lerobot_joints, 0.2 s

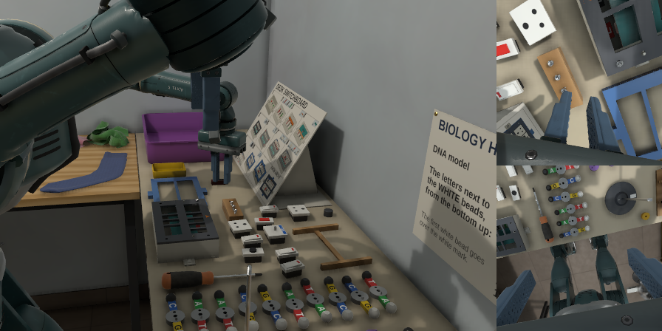R joints 120 25 -86 106 -59 98 -96, 349 -50 389, 0 0 -100, 0 -100 0, 110. L joints 69 65 -78 95 -99 83 -97, 461 374 106, 0 0 -100, -81 59 0, 20. Torso joints 406. Base. Camera 244 -726 562, 24 91 -35, 97 -24 4
{"right_j1.pos": 120.1, "right_j2.pos": 25.2, "right_j3.pos": -86.5, "right_j4.pos": 105.9, "right_j5.pos": -59.1, "right_j6.pos": 97.5, "right_j7.pos": -96.3, "right_grip.pos": 100, "left_j1.pos": 69.1, "left_j2.pos": 65.1, "left_j3.pos": -78.3, "left_j4.pos": 94.5, "left_j5.pos": -99.3, "left_j6.pos": 83.1, "left_j7.pos": -97.2, "left_grip.pos": 18, "t1.pos": 405.9, "forward.pos": 0.0, "left.pos": 0.0, "turn_left.pos": 0.0}

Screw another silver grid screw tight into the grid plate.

{"right_j1.pos": 120.2, "right_j2.pos": 25.2, "right_j3.pos": -86.4, "right_j4.pos": 105.8, "right_j5.pos": -59.0, "right_j6.pos": 97.6, "right_j7.pos": -96.3, "right_grip.pos": 100, "left_j1.pos": 69.8, "left_j2.pos": 62.4, "left_j3.pos": -78.5, "left_j4.pos": 89.8, "left_j5.pos": -99.4, "left_j6.pos": 83.2, "left_j7.pos": -74.2, "left_grip.pos": 18, "t1.pos": 405.1, "forward.pos": 0.2, "left.pos": 0.1, "turn_left.pos": 0.0}
